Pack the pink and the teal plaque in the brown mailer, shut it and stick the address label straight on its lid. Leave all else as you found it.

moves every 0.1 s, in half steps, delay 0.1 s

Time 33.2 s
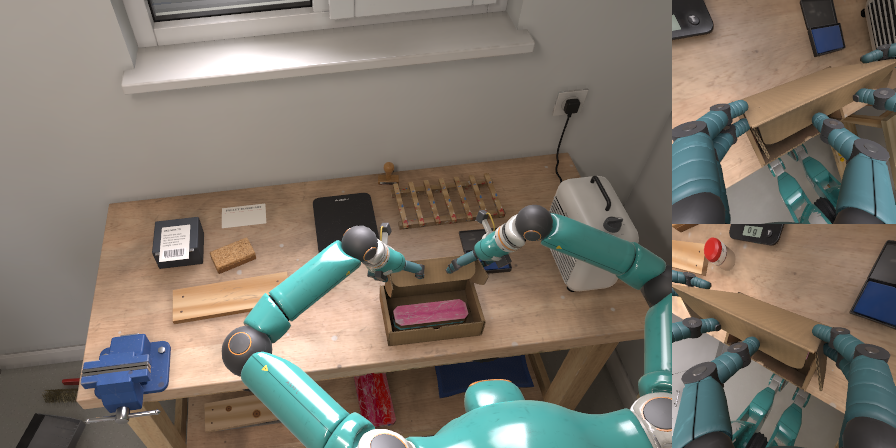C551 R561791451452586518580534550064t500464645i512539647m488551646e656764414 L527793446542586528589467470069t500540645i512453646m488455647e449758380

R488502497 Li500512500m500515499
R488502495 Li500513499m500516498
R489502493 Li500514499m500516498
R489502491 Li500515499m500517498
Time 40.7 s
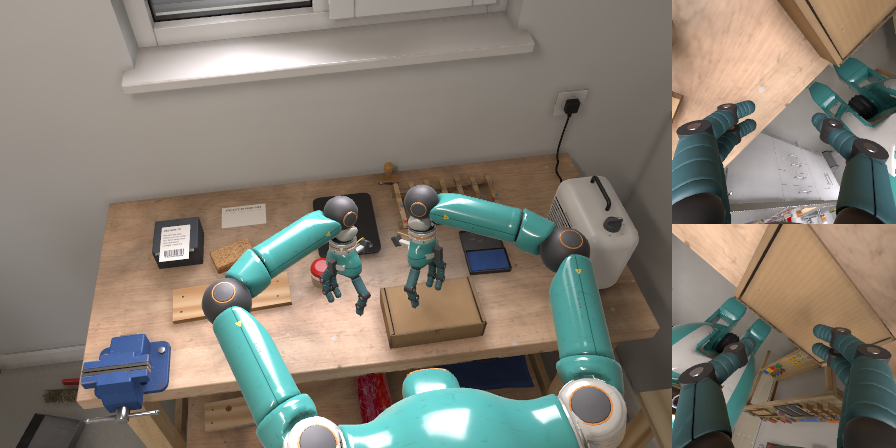C551 R539798437506594465561524576063t500459645i512540647m488540647e604748426 L495799432502595467571476434062t500540646i512461646m488461646e440747399

hold
hold
hold
hold
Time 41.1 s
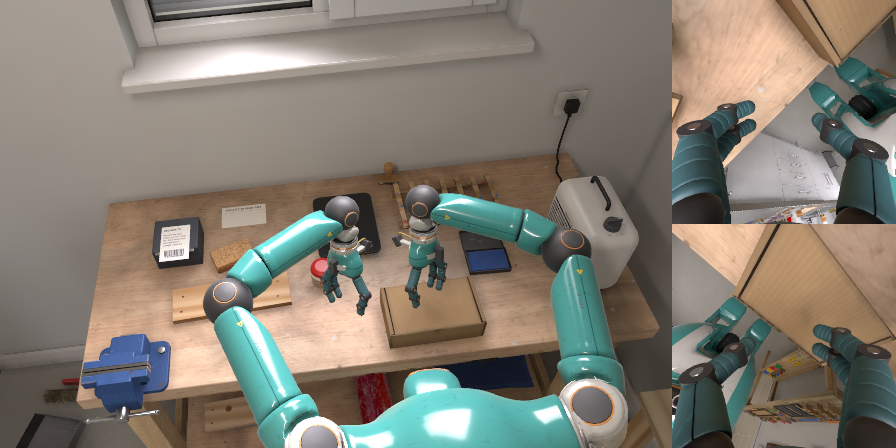C551 R539798437506594465561524576063t500459645i512540647m488540647e604748426 L495799432502595467571476434062t500540646i512461646m488461646e440747399

R506500501500504502500t500505500i500495500m500495500 L479500508502486498500t500496500i500504500m500504500
R510498503502510504500t500512500i500488500m500488500 L452498515507472495500t500492499i500506500m500506500
R516498504501514506500t500512500i500488500m500488500 L423498525511456493500t500497500i500503500m500503500
R520498504501516508500t500512500i500488500m500488500 L405496531513442491500t500490498i500508499m500508499
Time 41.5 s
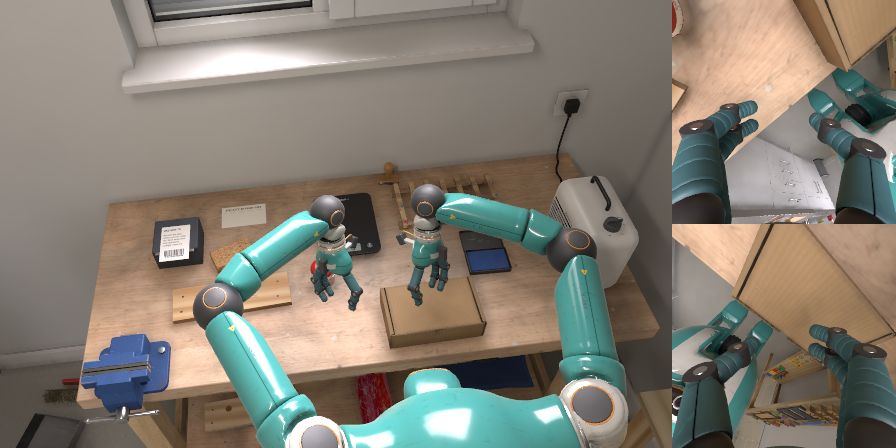C551 R542798438500594466566526571043t500470645i512530647m488530647e608748426 L483799436513596475585476453053t500535645i512465646m488465646e431747393

R524498504501518508500t500512500i500488500m500488500 L392498536513434489500t500501500i500501500m500501500
R524498506501520508500t500512500i500488500m500488500 L390498538513432489500i500499500
R525498506501520510500t500503499i500497499m500497499 L390496538515432489500m500497501
R526498505501520510500t500513495i500489496m500489496 L388496537515430489500
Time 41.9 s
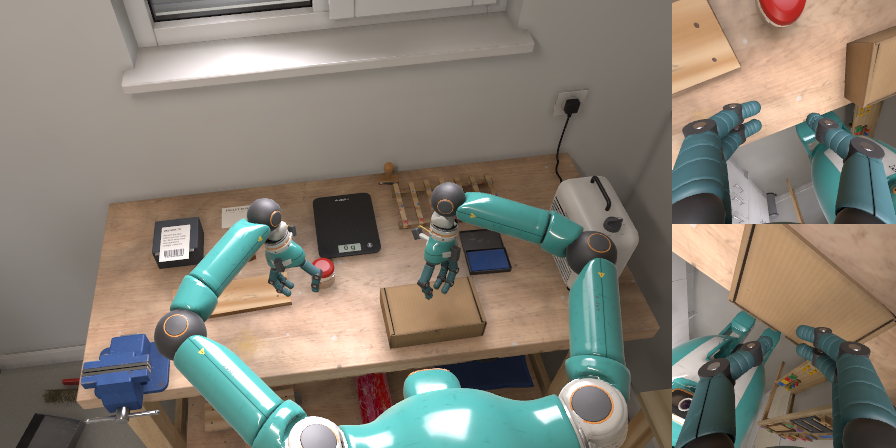C551 R546797439489594468573529562021t500481645i512519647m488519647e619749424 L462798444528596493596471493052t500535645i512466646m488466646e417747379

R526498505501522510500t500502500i500498500m500497500 L390496536515430489500m500499500
R525498506501522510500t500512496i500490497m500490497 L390498536515430489500e465492442
R525496506501520508500t500519491i500485494m500485494 L390498538515432489500
R528498505501520508500t500499501i500500501m500500501 L390498538515432489500
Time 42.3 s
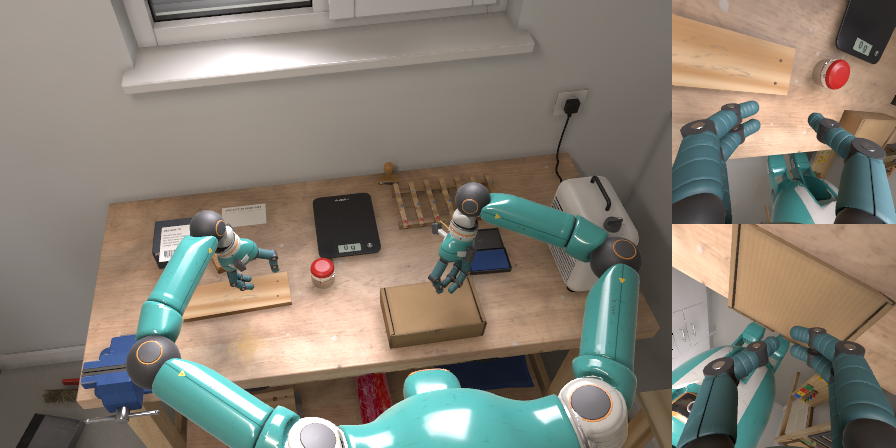C551 R551797440478593471580534550000t500493641i512510643m488509643e629750421 L438797453533592520584462538053t500536645i512465646m488465647e409746366

R526496505503520510500t500505499i500495499m500495499 L392498536515432489500
R526498505501522510500t500488506i500508504m500508504 L392498536515430489500
R525498506501522510500t500492504 L392498536515430489500
R525498506501520510500 L394498538515432491500
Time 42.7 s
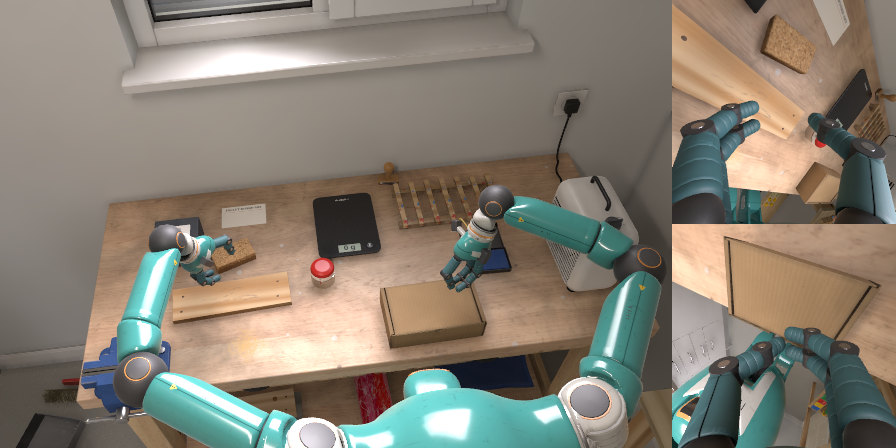C551 R557796441466591477584540537006t500488644i512512645m488512645e640750415 L414797461523586546551449570054t500536645i512465646m488465647e406747360

R526498505501520510500 L392498538515430491500
R526498505501520508500 L396498538515432489500
R525498506503522508500 L400506536515434489500
R525498506503520510500 L412516536513442491500
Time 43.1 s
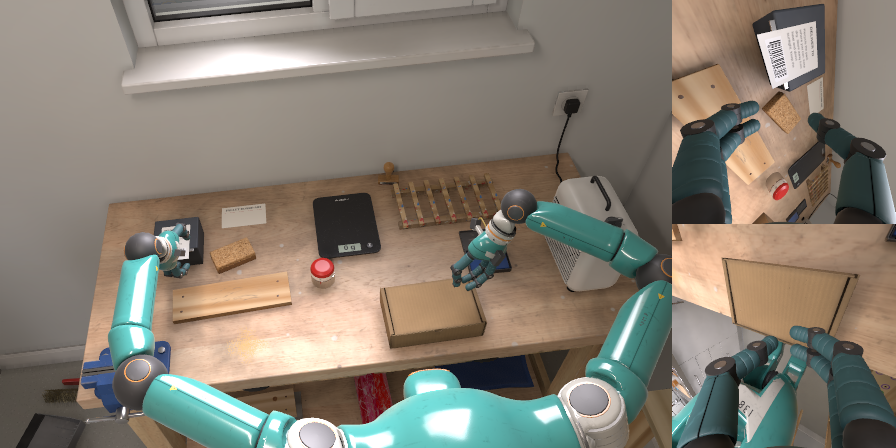C551 R562795443457589485586546524012t500485646i512514646m488514646e648750409 L390797470502579561507439579054t500536645i512465646m488465647e406749361

R524498504501520508500 L441538526509460495500
R522498504501518508500 L472556517504480498500
R516500504501514506500 L491558509
R512498503500510504500 L497550506
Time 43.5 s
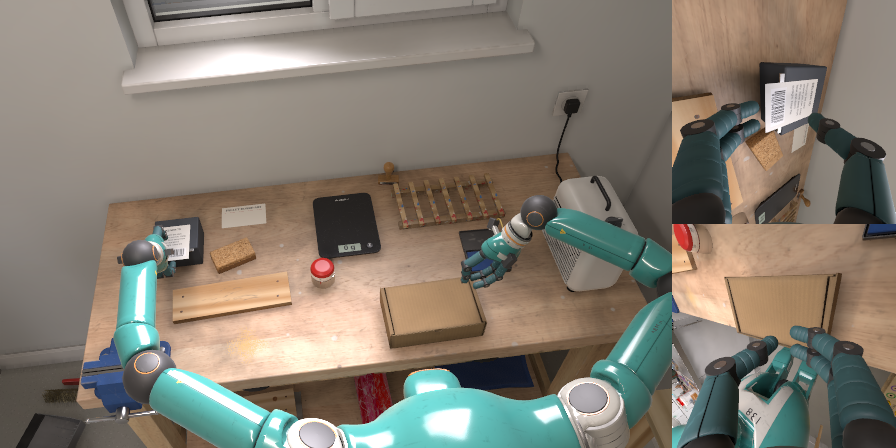C551 R567795444450586493585551513012t500485646i512514646m488514646e655750403 L382808474492577564490436576054t500536645i512465646m488465647e408754365

R506500501 L500530504
R502500500500502502500 L502510502
hold
hold
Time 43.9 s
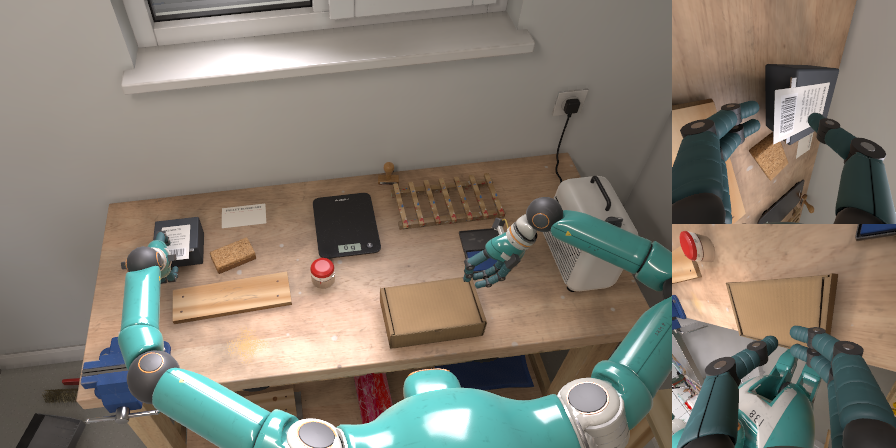C551 R567795444449586493585552511012t500485646i512514646m488514646e656750402 L382810475492577564490436576054t500536645i512465646m488465647e408756366

hold
hold
L503502506500502500500t500495500i500505500m500505500
L507504515500504500500
L508504523m500505500
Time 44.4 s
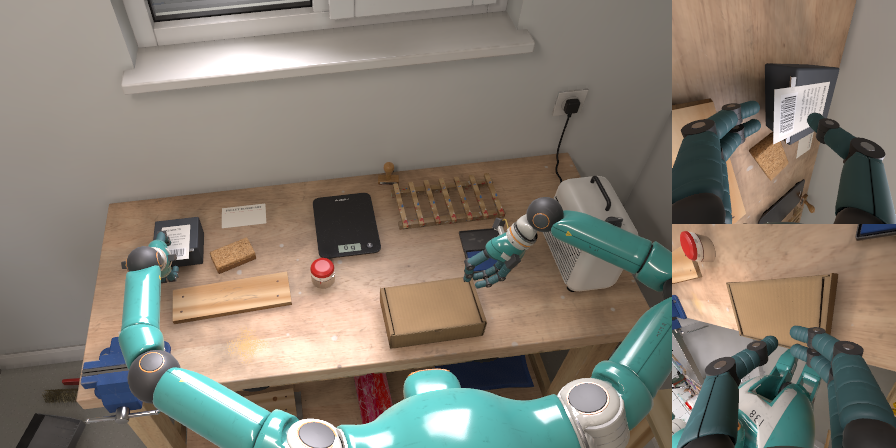C551 R567795444449586493585552511012t500485646i512514646m488514646e656750402 L382811476493577564491436576048t500533645i512468646m488468647e409757368

L507504527t500496500i500505500m500505500
L504504522t500496500i500504500m500505500
L501506514t500496500i500504500m500505500
L499506506t500496500i500504500m500505500
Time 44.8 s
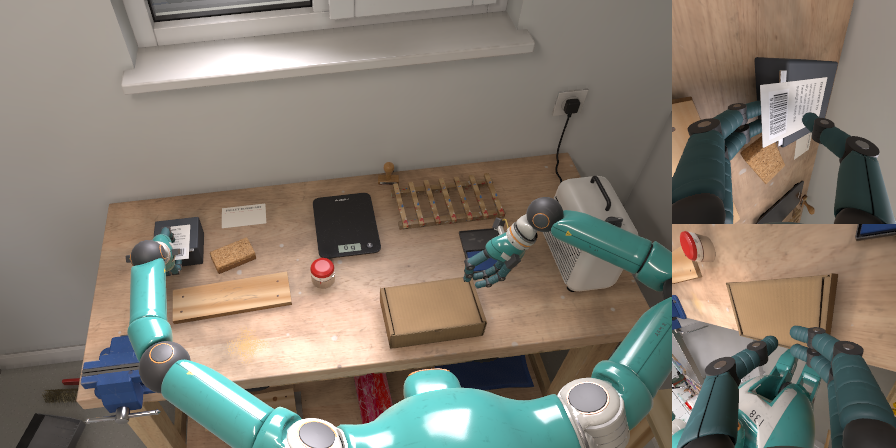C551 R567795444449586493585552511012t500485646i512514646m488514646e656750402 L383812481493577564491436576038t500528645i512472646m488473647e412759373

L498504498t500496500i500504500m500505500
L498504496t500496500i500504500m500505500
L501504494t500496500i500504500m500505500
L503504494t500496500i500504500m500505500
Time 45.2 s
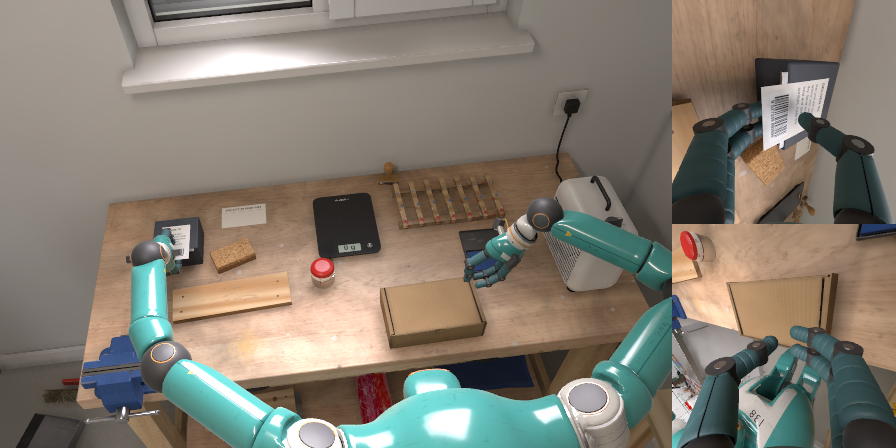C551 R567795444449586493585552511012t500485646i512514646m488514646e656750402 L383813480493577564491436576027t500523645i512477646m488480647e412759372

L501502494t500496500i500504500m500505500
L500500496t500496500i500504500m500505500
L500498496t500496500i500504500m500505500
L500496496t500496500i500504500m500505500
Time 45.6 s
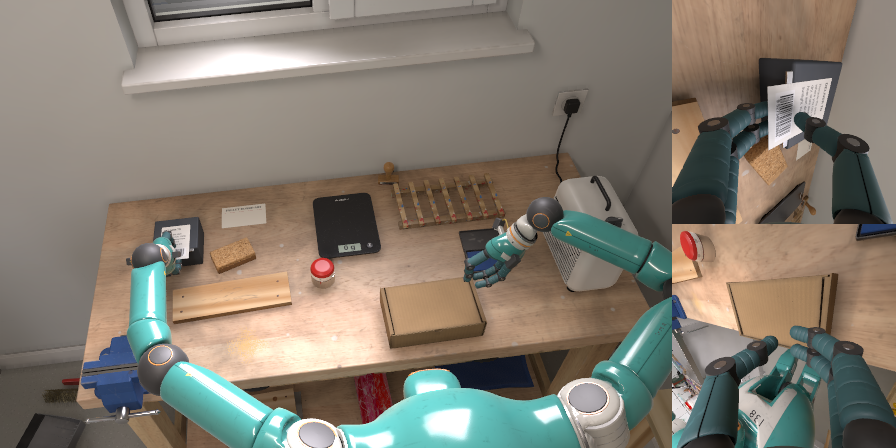C551 R567795444449586493585552511012t500485646i512514646m488514646e656750402 L383813479493577564491436576017t500518645i512482646m488485647e411759371

L501496494t500496500i500504500m500505500
L501496494t500496500i500504500m500505500
L500496496t500496500i500504500m500505500
L500496496t500496500i500504500m500505500e500488498
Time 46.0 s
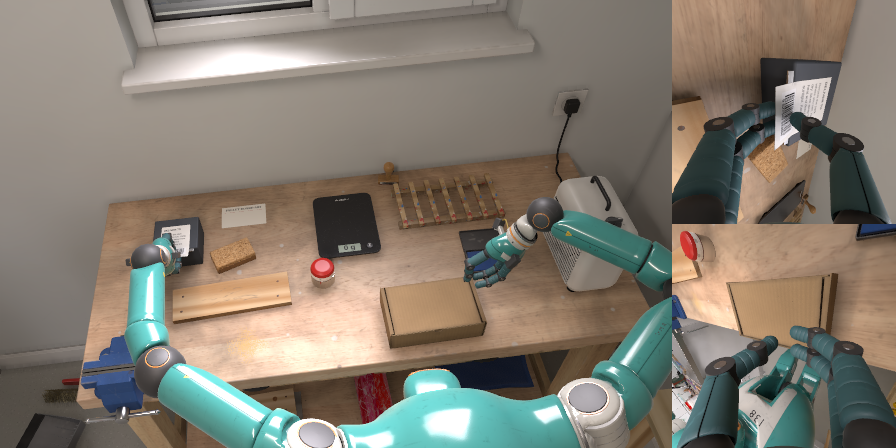C551 R567795444449586493585552511012t500485646i512514646m488514646e656750402 L384812478493577564491436576009t500514645i512486646m488490647e410758370

L500496496t500496500i500504500m500505500e498490498
Lt500496501i500504501m500504500
L500504500t500496501i500504501m500503500
L500486504t500501500i500505500
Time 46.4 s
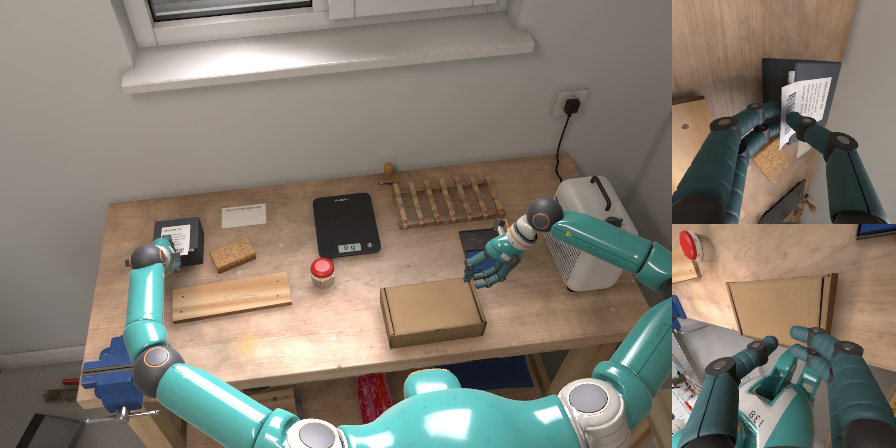C551 R567795444449586493585552511012t500485646i512514646m488514646e656750402 L384811478493577564491436576001t500510646i512491647m488493648e410757369

L499476506i500506499m500502499
L499472508t500494497i500504498m500505497
L499468508t500488496i500505497m500508496
L499466508t500485494i500507496m500510495
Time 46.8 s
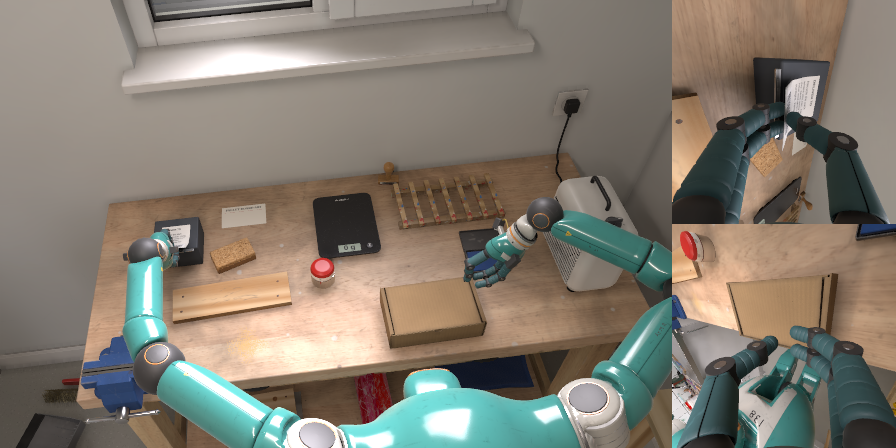C551 R567795444449586493585552511012t500485646i512514646m488514646e656750402 L383806479493577564491436576000t500509645i512494646m488495646e411755371

L499462508
L499458510t500489495i500509496
L499454510m500510496
L499448508504500500500
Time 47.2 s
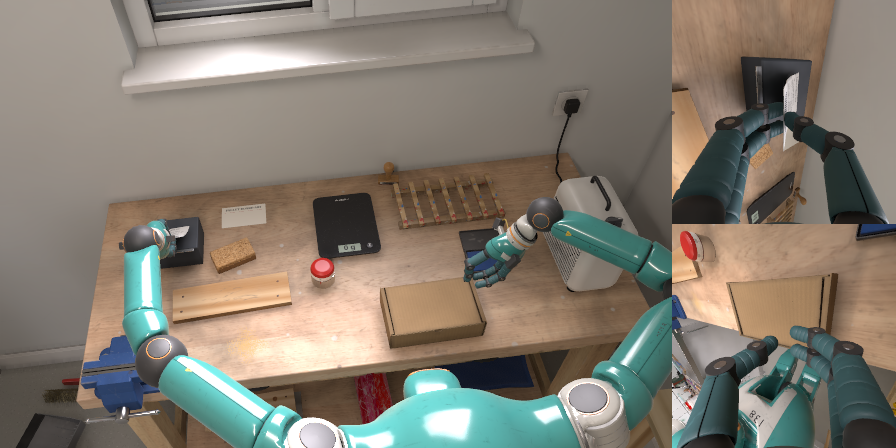C551 R567795444449586493585552511012t500485646i512514646m488514646e656750402 L383797481493577564491436576000t500507645i512494646m488496646e412752373

L504444504506500501500
L519442494508506501500
L544446486510512501500
L577468475508522499500
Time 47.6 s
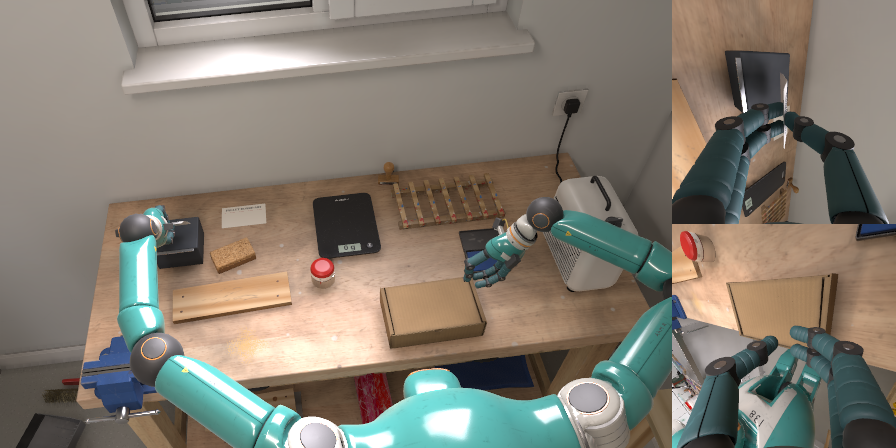C551 R567795444449586493585552511012t500485646i512514646m488514646e656750402 L388784480495573569495431572000t500508645i512494646m488496646e410746368

L609490470504532498500
L622500470500534498500
L624500470500534498500
L622500468500536498500
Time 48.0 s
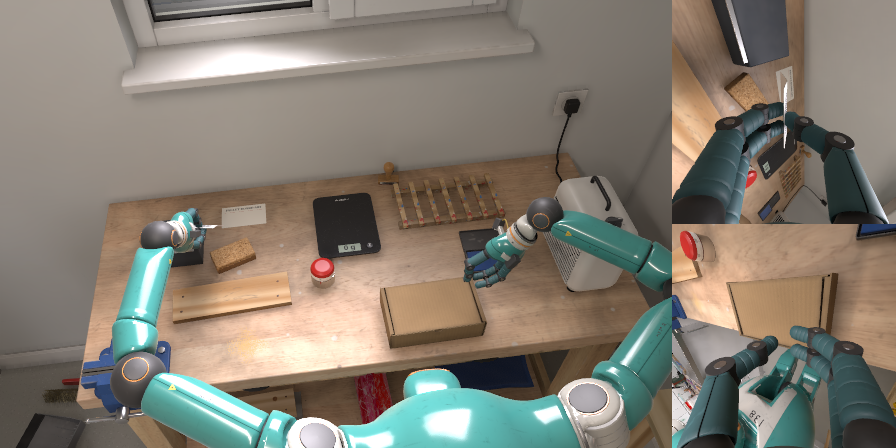C551 R567795444449586493585552511012t500485646i512514646m488514646e656750402 L417782473515571569515430570000t500508645i512494646m488496646e406744358

L624500468500538498500e496490483
L624500468500536498500
L624500470502536498500
L622498470502536496500
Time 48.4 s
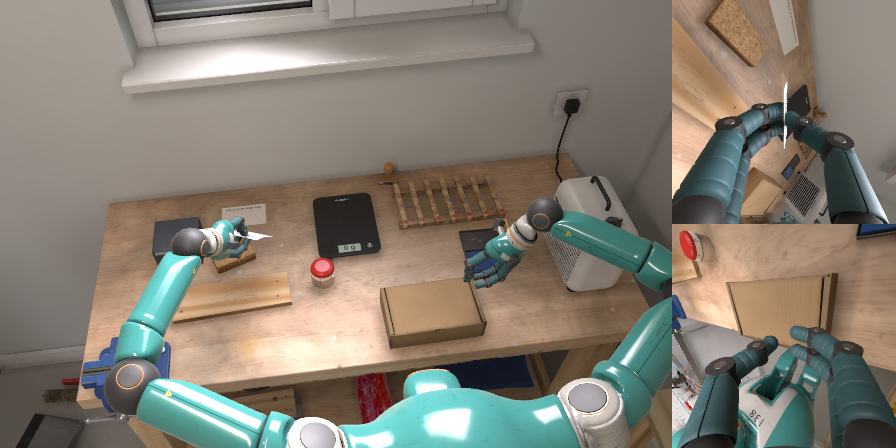C551 R567795444449586493585552511012t500485646i512514646m488514646e656750402 L441782466531570564530429563000t500508645i512494646m488496646e405743356

L624504470500536498500
L624506470500536498500
L624508470500534498500
L622512470500534498500e515508536
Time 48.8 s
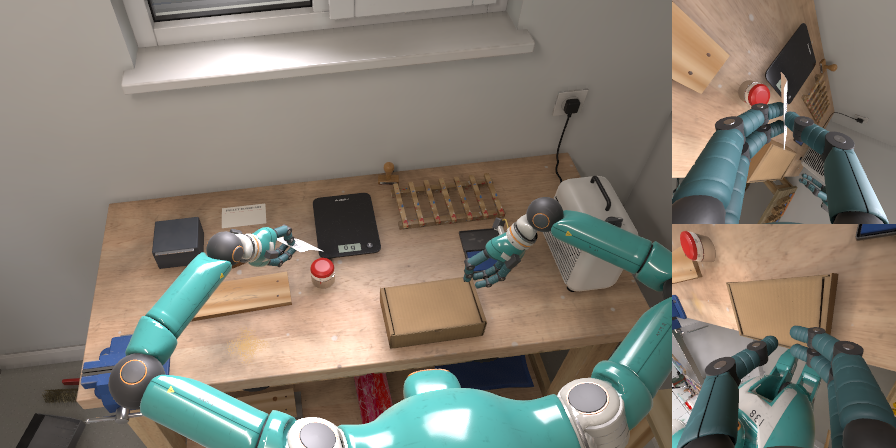C551 R567795444449586493585552511012t500485646i512514646m488514646e656750402 L469784459548569554545428553000t500508645i512494646m488496646e406745360

L621514472502536498500e518510542
L621516472502536498500e523516550
L621522472500534498500e529522557
L621516472500534498500e534520560
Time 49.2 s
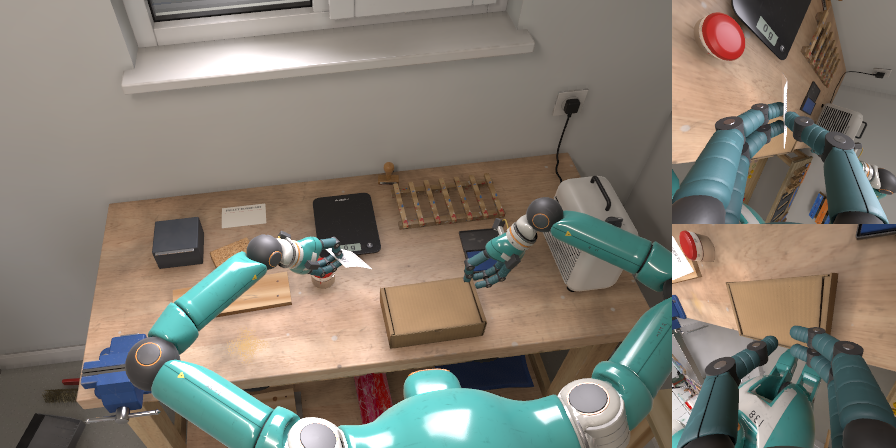C551 R567795444449586493585552511012t500485646i512514646m488514646e656750402 L496787452561568540557427538000t500508645i512494646m488496646e411748371

L622518470500534498500
L624520470502534498500
L621518472502534498500
L613516473500532498500
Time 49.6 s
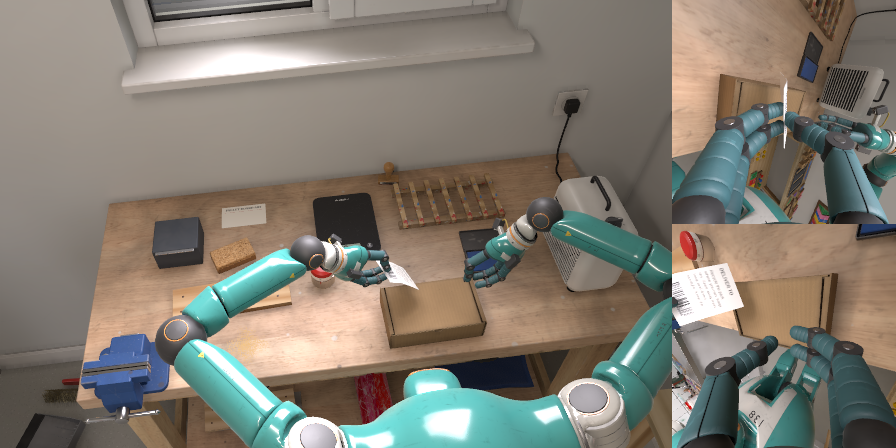C551 R567795444449586493585552511012t500485646i512514646m488514646e656750402 L523791445570567523564426522000t500508645i512494646m488496646e422753386

L599514475500528500500
L578512481502522500500
L553508487502516498500
L527504493
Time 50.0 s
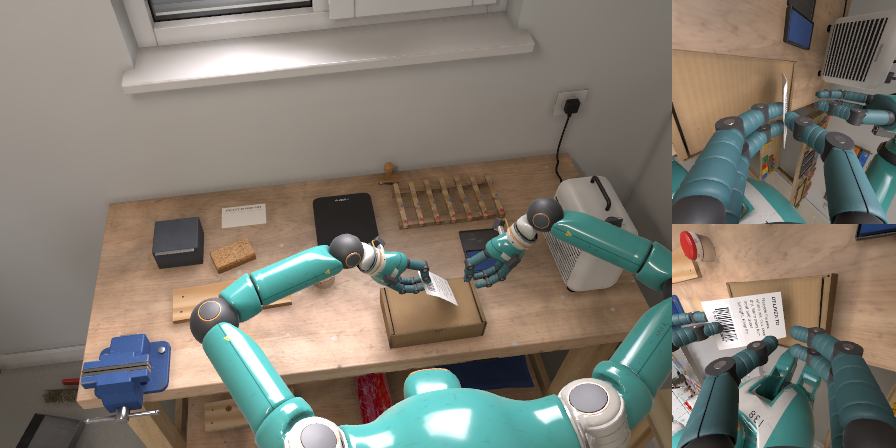C551 R567795444449586493585552511012t500485646i512514646m488514646e656750402 L542794440574567510566426509000t500508645i512494646m488496646e433757395

L506500499500502500500
hold
hold
R494504499 L494514499504504500500
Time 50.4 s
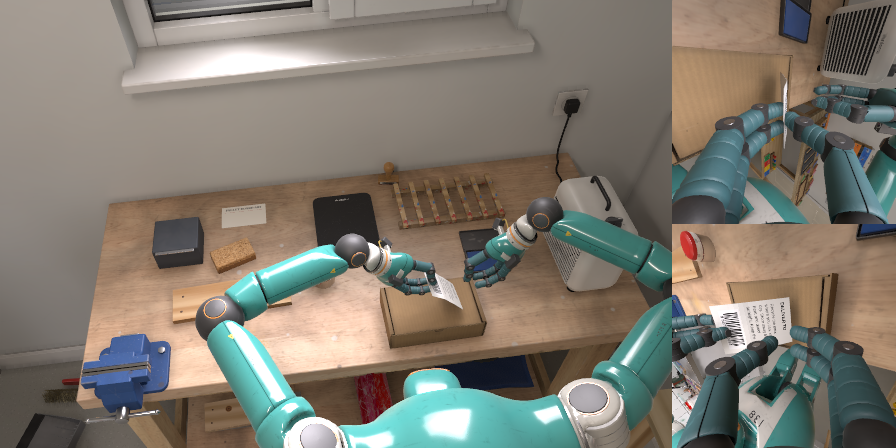C551 R567795444449586493585552511012t500485646i512514646m488514646e656750402 L542794440574567510566426509000t500508645i512494646m488496646e434758396

R488510497 L488526497508510501500e491512493
R482514496 L484530496508510501500
R476518496 L482526496
R470522495 L482526496502502500500
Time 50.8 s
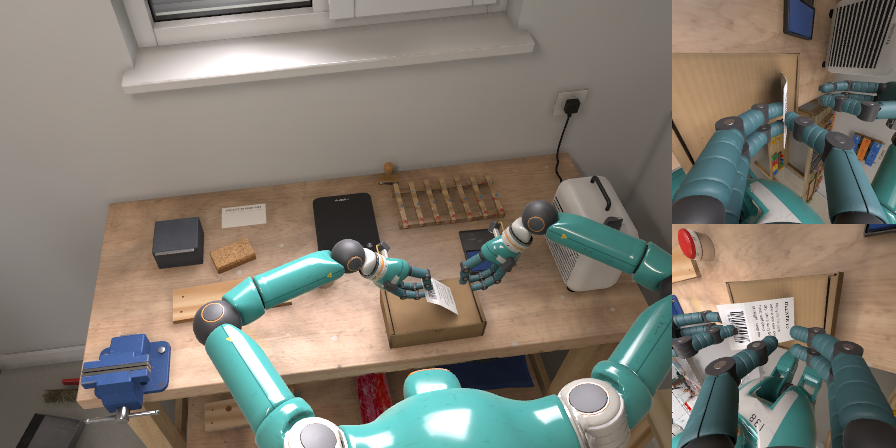C551 R563798443449586493585552511012t500485646i512514646m488514646e654751404 L538800439574567509567426501000t500508645i512494646m488496646e432761394

R469526493 L484526498
R469528493e484508517 L486526499
R472530495e485508515 L488526499
R476528496 L488526497
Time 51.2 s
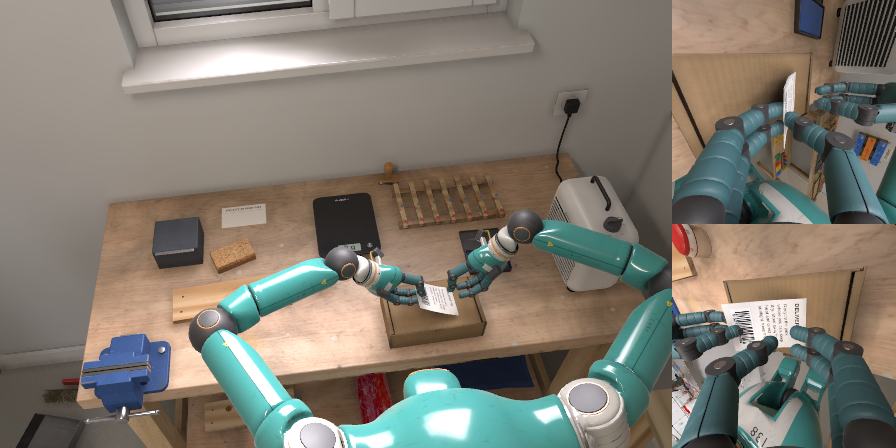C551 R556804442449586493585552511012t500485646i512514646m488514646e651754407 L535806439574567509567426501000t500508645i512494646m488496646e430764392

R482526496 L490520499
R488524499 L494526497
R494518499 L496522500
R496516500 L496512500
